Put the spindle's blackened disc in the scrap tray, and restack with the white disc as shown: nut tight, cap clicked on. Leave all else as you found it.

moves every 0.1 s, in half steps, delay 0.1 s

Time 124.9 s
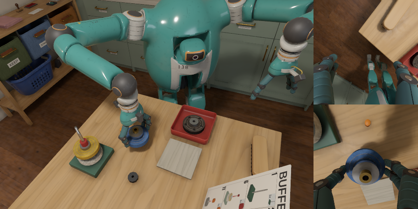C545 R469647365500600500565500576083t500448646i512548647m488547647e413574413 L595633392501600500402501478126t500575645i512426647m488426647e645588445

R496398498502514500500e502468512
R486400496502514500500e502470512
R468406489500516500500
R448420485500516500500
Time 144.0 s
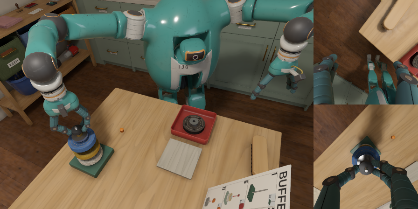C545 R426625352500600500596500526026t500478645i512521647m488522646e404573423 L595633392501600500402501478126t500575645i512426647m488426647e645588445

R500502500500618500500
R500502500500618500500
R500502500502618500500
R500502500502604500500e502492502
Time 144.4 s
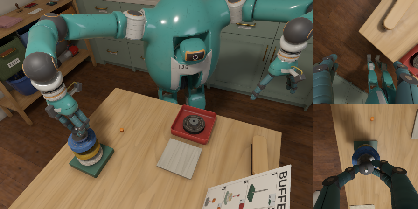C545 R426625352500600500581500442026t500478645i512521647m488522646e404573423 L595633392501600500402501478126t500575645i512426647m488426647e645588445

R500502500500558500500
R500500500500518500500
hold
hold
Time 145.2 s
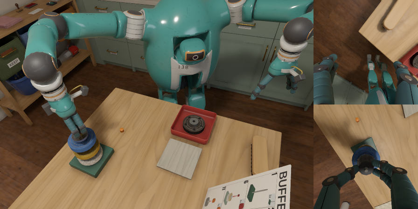C545 R426625352500600500571500429028t500477646i512522647m488522647e404572424 L595633392501600500402501478126t500575645i512426647m488426647e645588445

R498502500500432500500t500497500i500504500m500504500
R498500500498404500500t500495500i500507500m500505500
R500498498498390500500t500494500m500505500
R500498498500388500500t500496500
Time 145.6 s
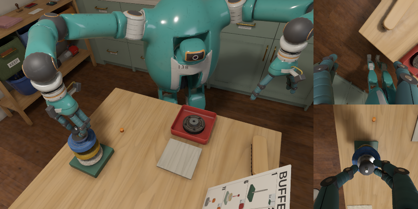C545 R425625352500600500599500486039t500472646i512527647m488527647e404573424 L595633392501600500402501478126t500575645i512426647m488426647e645588445

R500500498500388500500
R500500498500388500500e502496500
R500500498500388500500
R502500498498388500500
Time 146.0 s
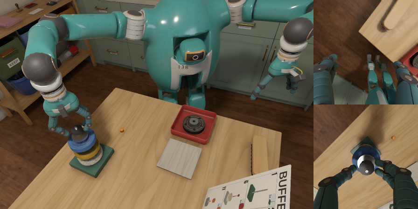C545 R425624352500600500576500565042t500470646i512529647m488529647e404573423 L595633392501600500402501478126t500575645i512426647m488426647e645588445

R502502498498388500500
R500500500500388500500
R500500500500386500500
R502500500500386500500
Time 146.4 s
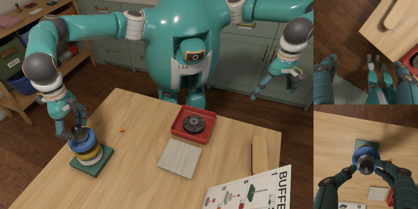C545 R426625352500600500502500600042t500470646i512529647m488529647e404574423 L595633392501600500402501478126t500575645i512426647m488426647e645588445

R502500500500388500500
R502500500498390500500e500494502
R500500500498388500500
R500500502500388500500
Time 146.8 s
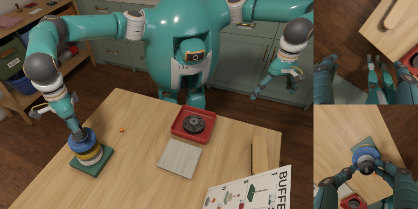C545 R426625352500600499427500568042t500470646i512529647m488529647e404574423 L595634392501600500402501478126t500575645i512426647m488426647e645588445

R500500502500386500500
R500500502498388500500
R500500502498388500500
R500500502500388500500
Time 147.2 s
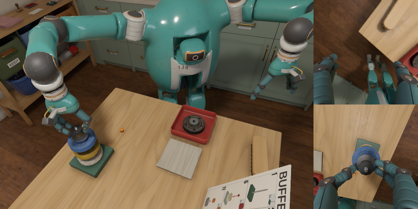C545 R426625352500600499401500490042t500470646i512529647m488529647e403575423 L595633392501600500402501478126t500575645i512426647m488426647e645588445

R500500502500388500500
R500500500500388500500
R498500500500388500500e502494500
R498502500500388500500
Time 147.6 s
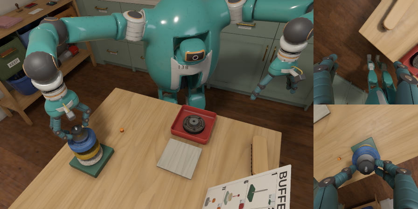C545 R426625352500600500442500419042t500470646i512529647m488529647e403576423 L595633392501600500402501478126t500575645i512426647m488426647e645588445

R500500500498388500500
R500502500500396500500
R498500500500434500500
R500500500500476500500
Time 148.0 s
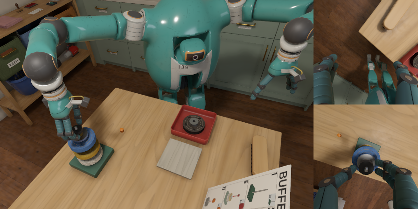C545 R426625352500600500507500400042t500470646i512529647m488529647e403576423 L595633392501600500402501478126t500575645i512426647m488426647e645588445

hold
hold
R500500500500504500500t500508500i500491500m500492500
R500500500500512500500t500512500i500487500m500488500
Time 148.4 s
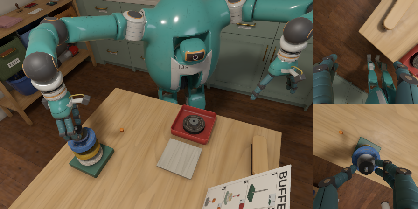C545 R426625353500600500508500400039t500471646i512528647m488528647e403576423 L595633392501600500402501478126t500575645i512426647m488426647e645588445

R500500500500532500500t500512500i500487500m500488500
R500500500500560500500t500502499i500498499m500499499
R500500500500586500500t500506497i500496497m500497498
R502502500500604500500t500510495i500493496m500493496
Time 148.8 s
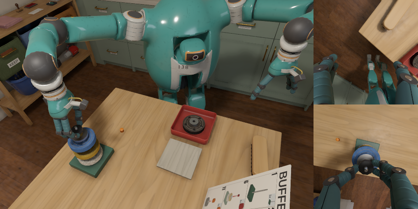C545 R426625352500600500467500406028t500477646i512521647m488523647e403576423 L595633392501600500402501478126t500575645i512426647m488426647e645588445

R502500500500614500500t500512496i500492497m500492497
R500500498500620500500t500512496i500491497m500491497e502494500
R500500498500618500500m500491498
R500500498500618500500
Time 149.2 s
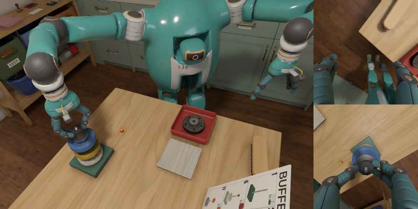C545 R426625352500600499406499465027t500478645i512521646m488522646e403576423 L595633392501600500402501478126t500575645i512426647m488426647e645587445

R500500498500618500500i500492498
R500500498500620500500
R500500498500618500500e502494500
R498500498500620498500
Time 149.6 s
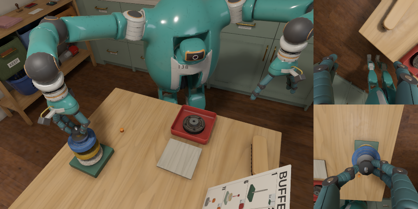C545 R426625352499600499414500551026t500478645i512521646m488522646e404575423 L595633392501600500402501478126t500575645i512426647m488426647e645588445

R498500498500620498500
R498500498502620500500
R498500498502618500500
R498500498500618500500e502492500
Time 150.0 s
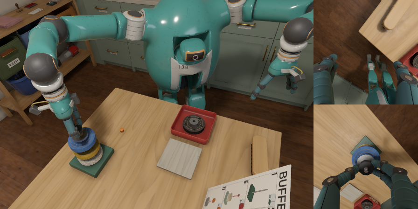C545 R426625352500600500485500599026t500478645i512521646m488522646e404575423 L595633392501600500402501478126t500575645i512426647m488426647e645588445

R498500500500620500500
R498500500500618500500
R498500500502618500500
R498500500502618500500
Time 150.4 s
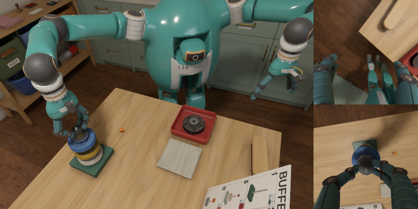C545 R426625352500600500568500574026t500478645i512521647m488522646e404574423 L595633392501600500402501478126t500575645i512426647m488426647e645588445

R498500500500620500500
R498500502500620500500e500492504
R498500502500618500500
R500500500502618500500
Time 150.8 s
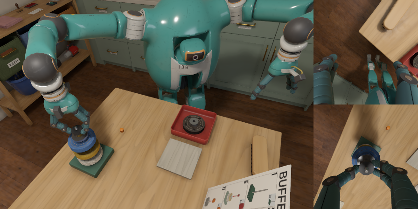C545 R425625352500600500600500493026t500478645i512521647m488522646e404573424 L595633392501600500402501478126t500575645i512426647m488426647e645587446

R500500502502618500500
R500500502500620500500
R500500500500594500500
R500500500500546500500
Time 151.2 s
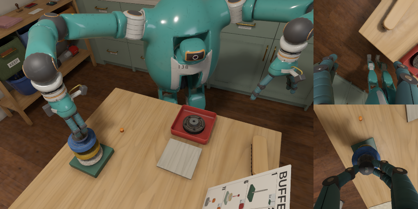C545 R426625352500600500563500422026t500478645i512521647m488522646e404573424 L595633392501600500402501478126t500575645i512426647m488426647e645588445

hold
hold
R500500500500494500500t500508498i500493498m500493498
R500500500500486500500t500503499i500498499m500498499
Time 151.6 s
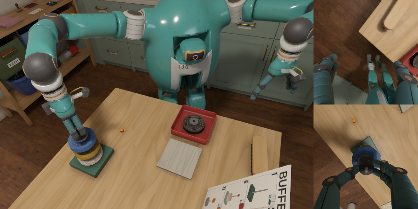C545 R426625353500600500560500420027t500478645i512521647m488522646e404573424 L595633392501600500402501478126t500575645i512426647m488426647e645588445

R500500500500476500500t500499500i500501500m500501500
R500500500500462500500t500498500i500502500m500502500
R500500500500432500500t500497500i500503500m500503500e502496498
R500500500500404500500t500496500i500504500m500504500
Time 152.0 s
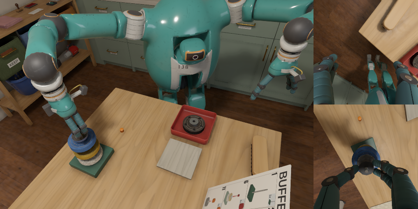C545 R426625353500600500582500443031t500475645i512523647m488524647e404573424 L595633392501600500402501478126t500575645i512426647m488426647e645588445

R500498498500390500500t500494500i500506500m500505500
R498498498500388500500t500496500
R500500498500388500500
R500500498498386500500
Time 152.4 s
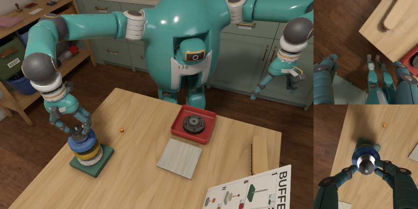C545 R425625352500600501597500522041t500470645i512529647m488529647e404574423 L595633392501600500402501478126t500575645i512426647m488426647e645588445

R500500498498388500500e500500500
R500500498500388500500
R502500498500388500500
R502502500500388500500
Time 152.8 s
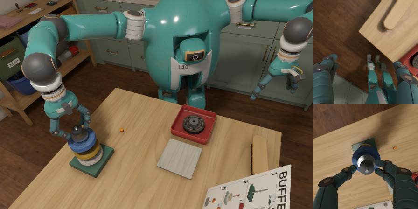C545 R426625352500600500548500588042t500470645i512529647m488529647e404574423 L595633392501600500402501478126t500575645i512426647m488426647e645588445

R502500500498388500500
R502500500498386500500e500494502
R500500502498388500500
R500498500500388500500
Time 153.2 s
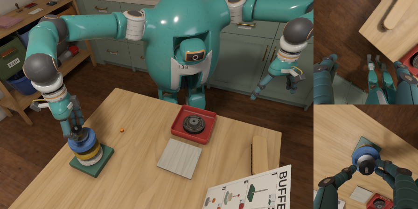C545 R426625352500600500466500594042t500470645i512529647m488529647e404574423 L595634392501600500402501478126t500575645i512426647m488426647e645588445

R500498500500388500500
R502502502500388500500
R502500502498388500500
R500500502498388500500
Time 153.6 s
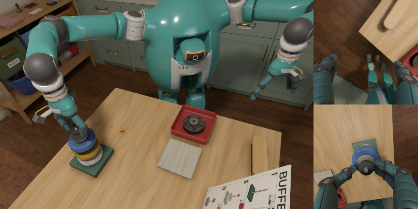C545 R426625352500600500407500537042t500470645i512529647m488529647e404575423 L595633392501600500402501478126t500575645i512426647m488426647e645588445

R500500502500388500500
R500500502500388500500e500500500
R500500500500388500500
R500500500498388500500
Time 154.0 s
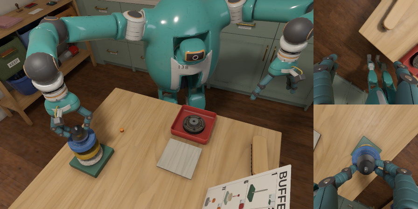C545 R426625352500600500411500455042t500470645i512529647m488529647e403576423 L595633392501600500402501478126t500575645i512426647m488426647e645587445

R500502500500388500500
R498500500500388500500
R498500500500386500500e500496502
R498500502500394500500
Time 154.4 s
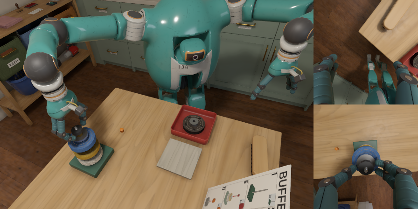C545 R426625352500600500475500403042t500470645i512529647m488529647e403576423 L595633392501600500402501478126t500575645i512426647m488426647e645588445

R500498502500434500500
R500498500
hold
R500502500500500500500
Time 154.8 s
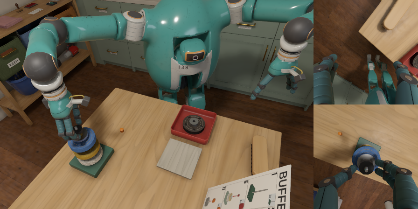C545 R426625353500600500504500400042t500470645i512529647m488529647e403576423 L595633392501600500402501478126t500575645i512426647m488426647e645588445

hold
R500500500500502500500t500504500i500495500m500496500
R500500500500508500500t500512500i500488500m500488500
R500500500500520500500i500488500m500488500
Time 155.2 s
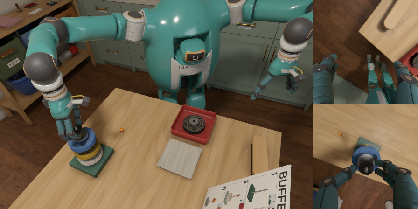C545 R426625353500600500501500400034t500474645i512525647m488525647e403576423 L595633392501600500402501478126t500575645i512426647m488426647e645588445

R500500500500546500500t500502500i500499500m500499500
R500500500500572500500t500503498i500498498m500498498
R502500500500594500500t500508496i500494497m500494497
R500500498500610500500t500512496i500491497m500491497
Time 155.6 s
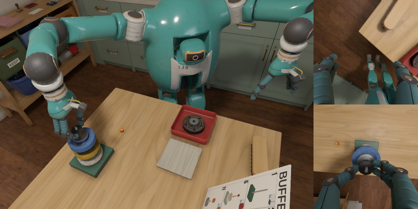C545 R426625353500600500453500412028t500477645i512522646m488522646e403576423 L595633392501600500402501478126t500575645i512426647m488426647e645588445

R500500498500616500500t500510497
R500500498500616500500t500511497e502492502
R500500498500618500500i500492498
R500500498500618500500
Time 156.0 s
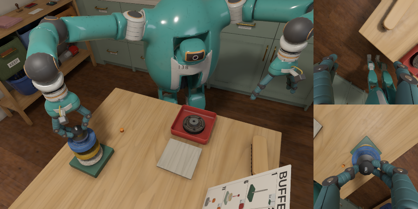C545 R426625352500600500402500479027t500478645i512521646m488521646e403575423 L595633392501600500402501478126t500575645i512426647m488426647e645588445

R500500498500618500500t500511496
R500500498500618500500
R498500498500618500500
R498500498500618500500
